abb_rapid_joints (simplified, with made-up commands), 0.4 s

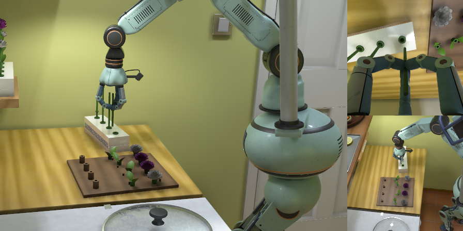R joints -23 36 88 -3 49 -70, 504 219 151, 0 0 -100, -10 100 0, 2, tips 0 -8 131, 8 4 131, -8 5 131. Torso joints 286. Base. Camera -255 1771 661, 31 -90 -29, -94 -34 6
MoveAbsJ [-23.0,36.4,87.7,-3.5,49.1,-70.5], v10, fine, tool0;
g_MoveTo 1.6;
Set_thumb [0.0,-8.4,131.3];
Set_index [7.6,4.4,131.3];
Set_middle [-8.0,4.5,131.4];
Set_torso [285.5];
Set_base [0.0,0.0,0.0];

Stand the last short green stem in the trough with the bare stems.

MoveAbsJ [-22.2,36.3,87.8,-3.7,49.1,-71.0], v30, fine, tool0;
g_MoveTo 0.0;
Set_thumb [0.0,0.4,125.0];
Set_index [-4.8,-2.6,121.2];
Set_middle [4.5,-2.5,121.3];
Set_base [-0.1,0.2,0.0];
